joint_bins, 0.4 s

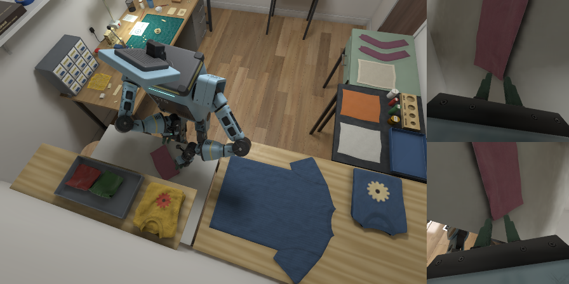R joints 86 -10 -130 119 51 -101 87, 229 -42 55, 49 -29 -82, 66 -49 57, 27. L joints 53 53 -85 125 22 -52 -39, 361 137 55, 44 -38 -81, -69 44 -58, 27. Torso joints 503. Base. Camera 674 636 1382, -39 -24 -89, -41 91 -7

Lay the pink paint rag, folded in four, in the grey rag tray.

157 152 130 154 119 168 90 69 136 119 132 145 144 78 163 73 128 128 128 128
